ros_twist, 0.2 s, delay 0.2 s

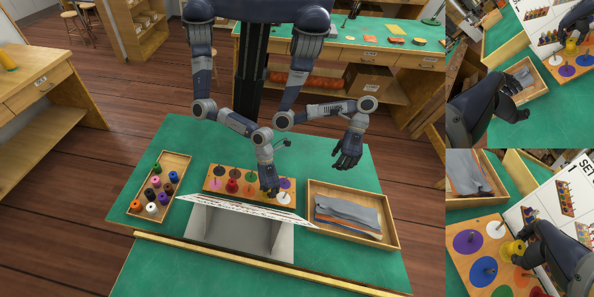R 476 175 70, 1 -1 -100, 87 50 0, 30, tips 15 23 124, 24 68 126, 6 69 125, -10 42 56, -22 42 51. L 327 425 151, 0 -12 -99, -100 0 0, 47, tips 15 -16 124, 21 -78 125, 4 -78 125, -13 -78 122, -28 -80 109. Base. Camera 924 78 836, -62 -14 -77, -22 98 0

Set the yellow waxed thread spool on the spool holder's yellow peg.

right_twist: {linear: {x: 0.002, y: 0.002, z: -0.004}, angular: {x: 0.00, y: 0.00, z: 0.00}}
right_gripper: {position: 0.016}
right_thumb: {thumb_x: 0.000, thumb_y: 0.000, thumb_z: 0.000}
right_index: {index_x: 0.000, index_y: 0.000, index_z: 0.000}
right_middle: {middle_x: 0.000, middle_y: 0.000, middle_z: 0.000}
right_ring: {ring_x: 0.000, ring_y: 0.000, ring_z: 0.000}
right_little: {little_x: 0.000, little_y: 0.000, little_z: 0.000}
left_twist: {linear: {x: 0.000, y: 0.000, z: 0.000}, angular: {x: 0.00, y: 0.00, z: 0.00}}
left_gripper: {position: 0.046}
left_thumb: {thumb_x: 0.000, thumb_y: 0.000, thumb_z: 0.000}
left_index: {index_x: 0.000, index_y: 0.000, index_z: 0.000}
left_middle: {middle_x: 0.000, middle_y: 0.000, middle_z: 0.000}
left_ring: {ring_x: 0.000, ring_y: 0.000, ring_z: 0.000}
left_little: {little_x: 0.000, little_y: 0.000, little_z: 0.000}
cmd_vel: {linear: {x: 0.000, y: 0.000}, angular: {z: 0.00}}
